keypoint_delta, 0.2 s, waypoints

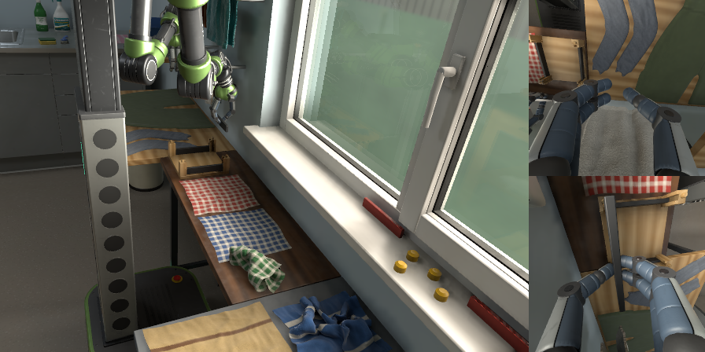R -113 624 1580, -14 99 -7, -90 -15 -40, 3, tips 0 -10 144, 12 10 146, -12 11 146. L -337 476 1750, 0 100 0, -41 0 91, 16, tips 0 18 146, 12 -15 146, -12 -15 146. Base. Camera 822, 5 48 88, 99 -10 0

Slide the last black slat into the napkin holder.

R502499496495499498503501502t500525486i500475486m500476487 L502498495501499497497500505t500500499i500500500m500500500 B500499500
